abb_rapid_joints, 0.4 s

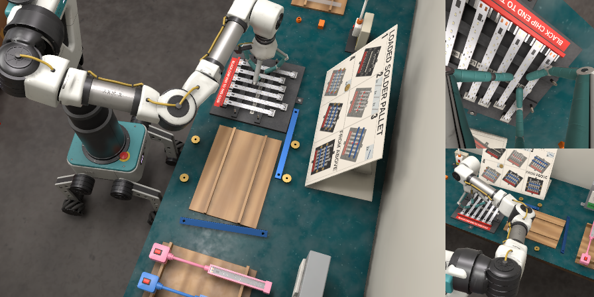R joints 74 3 -73 79 69 -100 -11, 607 118 -4, -5 2 -100, 14 99 1, 29, tips 0 -21 167, 18 11 167, -18 10 167. Torso joints 283. Base. Camera 674 -793 1253, -10 45 -89, 99 15 -4
MoveAbsJ [74.4,2.5,-73.4,78.7,68.8,-100.2,-10.6], vmax, fine, tool0;
g_MoveTo 28.7;
Set_thumb [0.0,-20.7,167.1];
Set_index [17.9,10.6,167.4];
Set_middle [-18.2,9.8,167.2];
Set_torso [283.3];
Set_base [0.0,0.0,0.0];

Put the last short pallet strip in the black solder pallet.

MoveAbsJ [72.7,2.9,-66.7,78.1,65.4,-105.9,-5.7], vmax, fine, tool0;
g_MoveTo 40.5;
Set_thumb [0.0,-25.7,167.1];
Set_index [22.9,13.6,167.4];
Set_middle [-23.4,15.5,168.0];
Set_base [0.0,0.1,0.0];
